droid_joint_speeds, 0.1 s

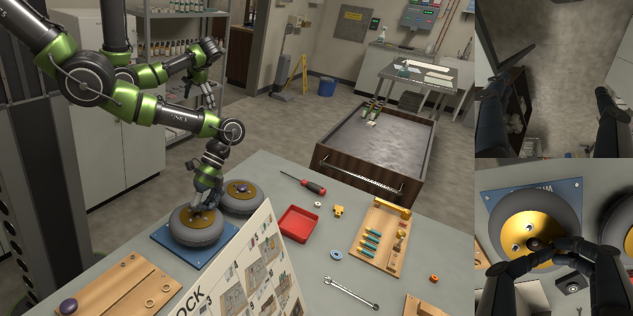R joints -42 37 38 -25 -105 -40, 506 98 79, 1 2 -100, 14 99 2, 0, tips 0 -9 129, 12 9 131, -12 4 129. L joints 63 -8 118 -43 -111 -86, 167 551 193, 4 13 -99, -98 17 -1, 126, tips 0 75 145, 12 -74 147, -12 -74 147. Torso joints 845. Base. Camera 837 -486 648, -35 79 -50, 88 46 12

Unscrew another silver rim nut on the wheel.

[-0.13, -0.52, 0.85, -0.56, 0.84, -1.81, 1.00, 0.000, 0.000, 0.000, 0.000, 0.000, 0.000, 0.000, 0.000, 0.000, 0.00, 0.00, 0.00, 0.00, 0.00, 0.00, 0.00, 0.000, 0.000, 0.000, 0.000, 0.000, 0.000, 0.000, 0.000, 0.000, 0.000, 0.000, 0.000, 0.00]
